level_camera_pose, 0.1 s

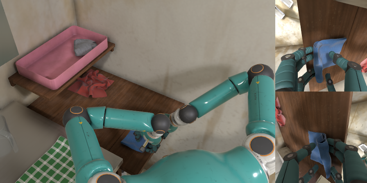R 86 985 802, -53 79 31, 68 61 -41, 28, tips 0 -23 145, 12 21 146, -12 22 146. L 43 986 722, -22 93 30, -81 -35 48, 40, tips 0 29 146, 12 -28 146, -12 -28 146. Base. Camera 1848, 1 68 73, 100 -2 0
R522746451447579531568561459028t500500500i500500500m500500500 L511746431478593530419465548040t500500500i500500500m500500500 B500500500

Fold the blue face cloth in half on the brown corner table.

R523746450449581530569559458028t500499500m500499500 L512746430477593530420465548040
